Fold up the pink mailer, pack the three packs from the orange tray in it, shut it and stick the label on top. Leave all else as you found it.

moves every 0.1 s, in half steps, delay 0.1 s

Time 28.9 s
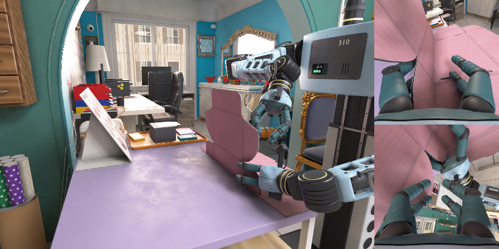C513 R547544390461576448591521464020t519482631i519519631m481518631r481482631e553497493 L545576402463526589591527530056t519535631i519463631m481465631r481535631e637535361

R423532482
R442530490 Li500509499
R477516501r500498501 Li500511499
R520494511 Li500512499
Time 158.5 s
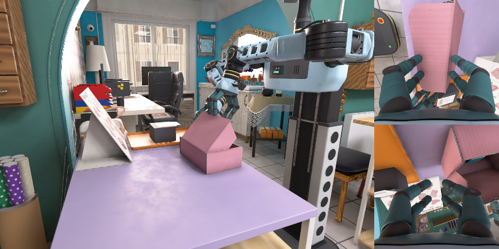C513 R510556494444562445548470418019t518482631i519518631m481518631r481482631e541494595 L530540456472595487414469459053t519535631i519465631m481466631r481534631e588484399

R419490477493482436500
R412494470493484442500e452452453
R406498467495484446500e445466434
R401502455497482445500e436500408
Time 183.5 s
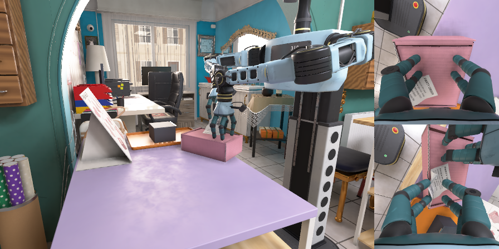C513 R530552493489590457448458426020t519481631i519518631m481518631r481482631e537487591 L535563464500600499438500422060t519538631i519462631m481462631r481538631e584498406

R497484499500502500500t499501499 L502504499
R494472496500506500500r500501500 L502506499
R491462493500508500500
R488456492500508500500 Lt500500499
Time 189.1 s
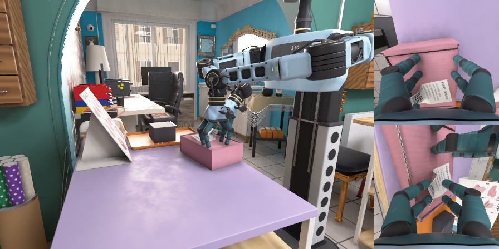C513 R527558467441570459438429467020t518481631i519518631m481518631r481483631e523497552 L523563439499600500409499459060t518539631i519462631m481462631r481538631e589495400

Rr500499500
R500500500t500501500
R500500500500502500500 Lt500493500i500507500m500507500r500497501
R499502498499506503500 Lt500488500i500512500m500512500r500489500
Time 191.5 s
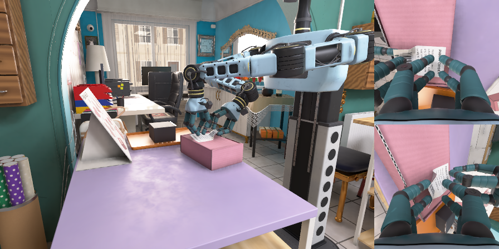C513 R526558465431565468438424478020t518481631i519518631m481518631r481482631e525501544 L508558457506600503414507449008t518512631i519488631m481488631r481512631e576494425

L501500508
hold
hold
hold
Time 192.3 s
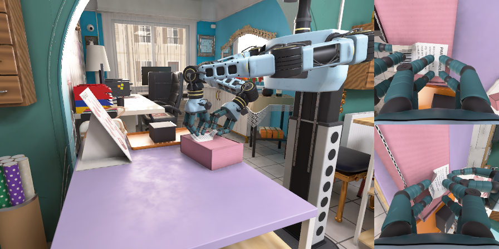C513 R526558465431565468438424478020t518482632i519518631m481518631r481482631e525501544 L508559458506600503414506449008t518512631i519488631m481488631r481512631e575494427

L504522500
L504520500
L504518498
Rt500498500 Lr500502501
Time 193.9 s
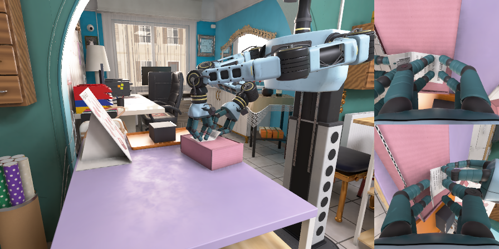C513 R526558465431565468438424478020t519481631i519518631m481518631r481481631e525501544 L511563454505600503414506449008t518512630i519488631m481488631r481511630e577496421

hold
Lr500502501
Lt501501501
hold
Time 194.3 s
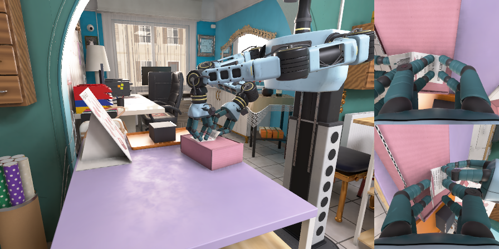C513 R526558465431565468438424478020t519482631i519518631m481518631r481481631e525501544 L511563454505600503414506449007t518512630i519488631m481488631r481511630e577496421

R503498501t500501499 Lr500503501
R506500504
R511500506 Lt501501502r500503502
R516500506
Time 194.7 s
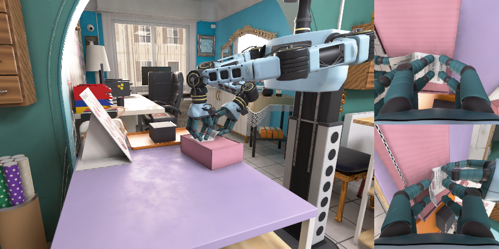C513 R527559466431565469438424479020t519481631i519518631m481518631r481481631e525502544 L511563454505600503414506449006t519510630i519488631m481488631r481511630e577496421

R516498508 Lt501502502
R516498506r500501500 Lr500504502
R513498505 Lt500505502r500505502
Lt500506502r500506502
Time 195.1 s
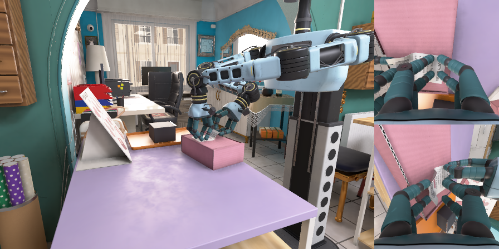C513 R528559467431565469439424479020t519481631i519518631m481518631r481481631e525502544 L511563454505600503414506449005t519509630i519488631m481488631r481510630e577496421

Rt500502500 Lt500507502
Lr500507503
Lt500508503
R504496500t500501499 Lt500508503r500508503
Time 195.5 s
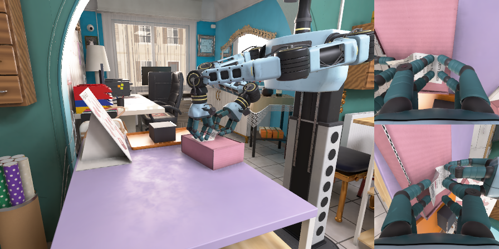C513 R529559467431565468439424479019t519482631i519518631m481518631r481481632e525503544 L511563454505600504414506449005t519509630i519488631m481488631r481510630e577496421

Rt500496499i500505500m500505500r500496499 Lt499509503
R502494499t500490499i500509500m500509500r500491499e498492496 Lr500508503
R499492498t500489499r500490499e497488497 Lt499510503
R497490497t500491499r500492499 Lr500508503
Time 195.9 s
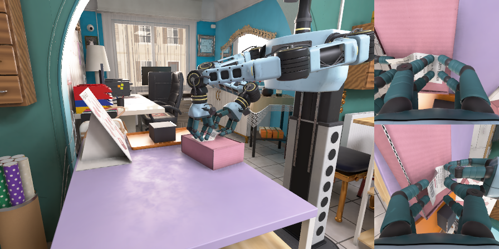C513 R529558467431565468439424479034t519474631i519524631m481524631r481474631e525502544 L512563455505600504414507449006t519510631i519488631m481488631r481511631e577496421

R497490497t500494499r500494499 Lr500509503
R497492497 Lt499510503
R494492496t500502500i500495499m500495499r500504499
Rt500509499i500488497m500488497r500514498 Lt500510503
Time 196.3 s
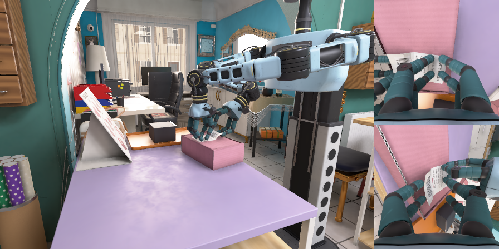C513 R528557467431565468439424478041t519469630i519526631m481526631r481470630e524501544 L512562455505600503414506449008t518512631i519488631m481488631r481512631e577496421

Rt500515497i500479493m500479493r500523494 L499512498r500508503
Rt500501501i500501500m500501500r500501501
Ri500510502m500510502r500493502
hold
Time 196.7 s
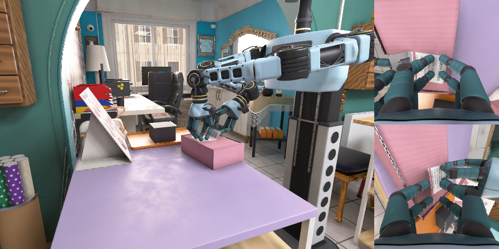C513 R527557466431565468438424478026t519476630i519518629m481518629r481480629e524500545 L512562455505600503414506449008t519512631i519488631m481488631r481512631e577496421

hold
hold
hold
hold
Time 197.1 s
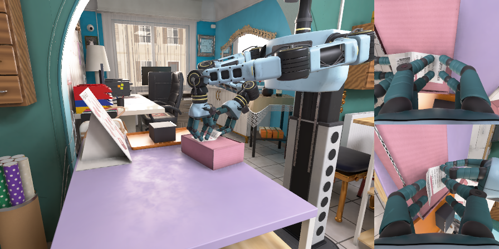C513 R527557466431565468439424478037t519473631i519527631m481527631r481473631e524500545 L512562455505600504414506449008t519512631i519488631m481488631r481512631e577496421

hold
R498502501
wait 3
R503500503
R509500505
R512500508
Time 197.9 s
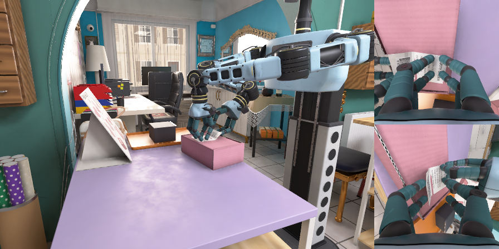C513 R527557467431565468439424478037t519473631i519527631m481527631r481473631e524500545 L512562455505600504414506449008t519512631i519488631m481488631r481512631e577496421

R514500507
Lt500509503r500507503
hold
hold
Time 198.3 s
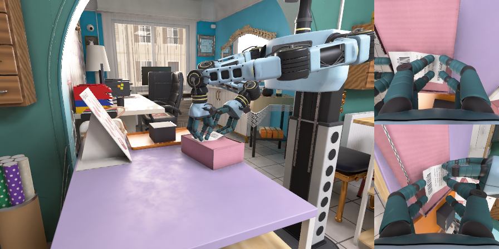C513 R529557468431565468439424478037t519473631i519527631m481527631r481473631e524501545 L512562455505600504414506449008t519512631i519488631m481488631r481512631e577496421

hold
R513500505
R525498513
R534496518
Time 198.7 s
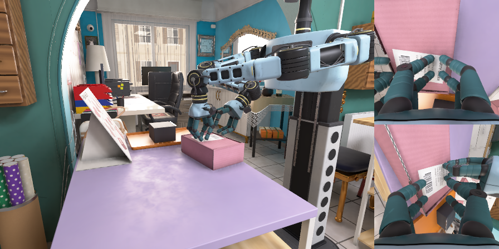C513 R531557469431565468438424478037t519473631i519527631m481527631r481473631e525501545 L512562455505600504414506449008t519512631i519488631m481488631r481512631e577496421

R533492521502500499500
R521486524502492490500e497482523
R510476528505484481500e492466560 L499510498
R498466538508474468500e494442600 L502498499
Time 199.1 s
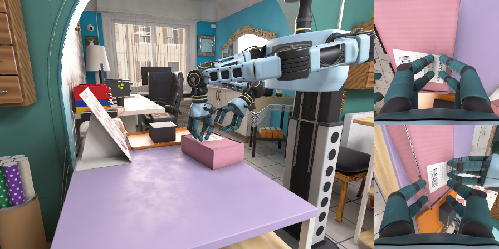C513 R536555473435568467436427475037t519473631i519527631m481527631r481473631e524500549 L512562455505600504414506449008t519512631i519488631m481488631r481512631e577496421

R491460547511466459500e508434629 L505484502
R485462552511466459500e519432639 L514482514499500503500
R481464558510468461500e534438635 L527486528496498506500t500501501r500501500
R467470568510474468500 L537492537495498509500t500494498r500496498
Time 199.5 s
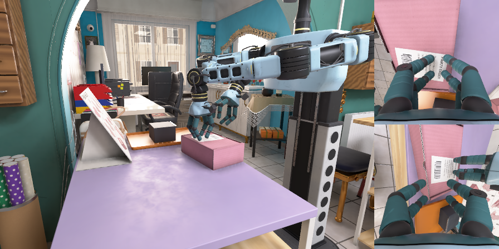C513 R533549483462584462428447455038t519473631i519527631m481527631r481473631e526489571 L514560457504600502414504449016t519520634i519488631m481488631r481518634e578495419

R452472578509476470500 L540498538495498509500t500492498r500494498e505492485
R434478586511480474500 L529508527497498508500t500494498r500495498
R427482589510482476500 L517518515
R428486582509486479500 L509522505
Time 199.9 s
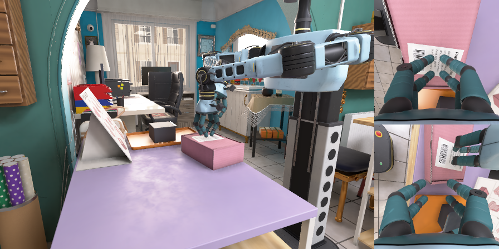C513 R524545495478590464427460445038t519473631i519527631m481527631r481473631e536483591 L518561462499600500415499448009t519513632i519488631m481488631r481513632e579495416

R438488569508488484500 L506518500
R460492545506492489500 Lt500499499
R481496523
L509492501
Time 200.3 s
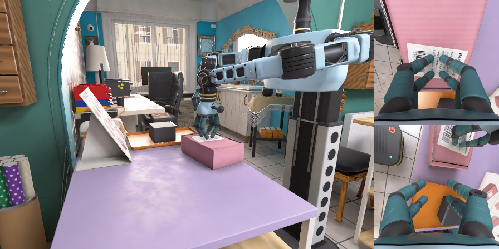C513 R516544505488593466427468439038t519473631i519527631m481527631r481473631e542483597 L518563462499600500415499448008t518512631i519488631m481488631r481513631e579495416

L514478503
L533474512
L552480522
L552498520
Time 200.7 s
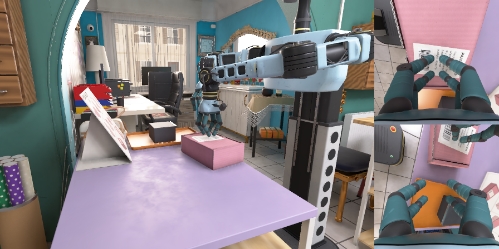C513 R515544505487593466427468439038t519473631i519527631m481527631r481473631e542483597 L524560465499600500415499448008t518512631i519488631m481488631r481512631e580494413

L536510513
L518522506
L510524502
L507518501
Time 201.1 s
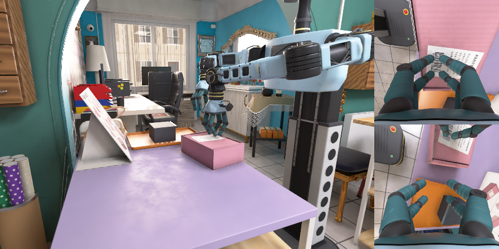C513 R515544505487593466427468439038t519473631i519527631m481527631r481473631e542483597 L526563466499600500415499448008t518512631i519488631m481488631r481512631e581496412

L506506500
R504498498 L504482500
L504458498i500499500
L507442491503496501500e502472484
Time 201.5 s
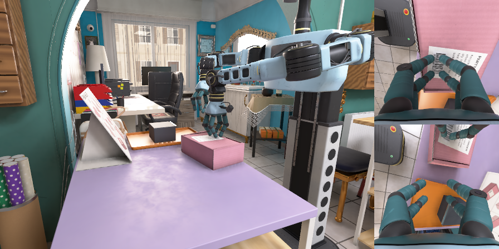C513 R515544505487593466427468439038t519473631i519527631m481527631r481473631e542483597 L527559466499600500415499448008t518512631i519488631m481488631r481512631e581495412

L516440476505488502500e516472461
L539448438518468508500e553482409
L565454397530444514500e606494359
L587460360541426520500e660504334
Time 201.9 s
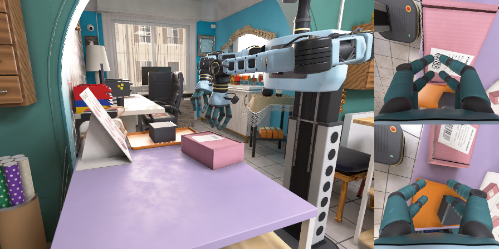C513 R515544505488593466427468439038t519473631i519527631m481527631r481473631e542483597 L532552458494600508424501435008t518512631i519488631m481488631r481512631e589492399

L598466349543418521500e698508346
L582474375537432517500e682504390
L560484415526452511500e633500438
L532492456514474503500
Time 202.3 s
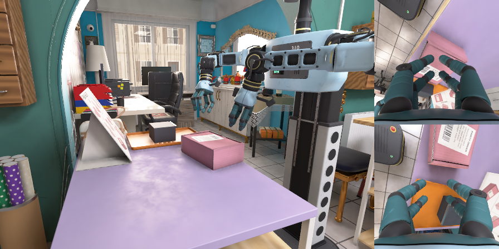C513 R516544504487593466427468439038t519473631i519527631m481527631r481473631e542483597 L546546436475594524457511410008t518512631i519488631m481488631r481512631e619492378

hold
hold
L502500499500500500500
hold
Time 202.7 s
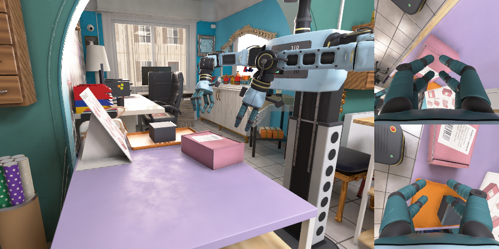C513 R515544505487593466427468439038t519473631i519527631m481527631r481473631e542483597 L547546435475594525460513409008t518512631i519488631m481488631r481512631e623492376

hold
hold
hold
R503498501 L498500501
hold
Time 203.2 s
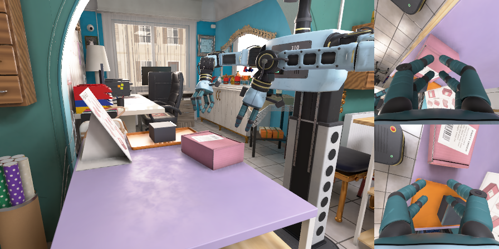C513 R515544505487593466427468439038t519473631i519527631m481527631r481473631e542483597 L547546435475594524460513409008t518512631i519488631m481488631r481512631e623492376

hold
L503500501
R503500501
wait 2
L507492491t500512500i500488500m500487500r500512500
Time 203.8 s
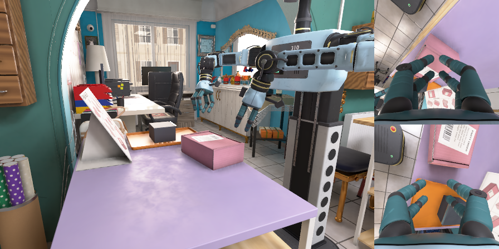C513 R516544505487593466427468439038t519473631i519527631m481527631r481473631e542483597 L547546435475594524460513409008t518512631i519488631m481488631r481512631e623492376

L514482481t500516500i500484500m500484500r500516500
L520474470m500485500
L523472467
L524472464
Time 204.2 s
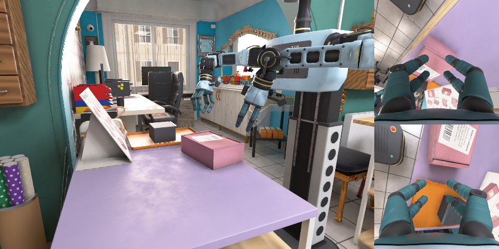C513 R516544505487593466427468439038t519473631i519527631m481527631r481473631e542483597 L549543431474594524460513409038t518527631i519473631m481473631r481527631e627491375

L522470465
L521474467
L517478473
L513486484
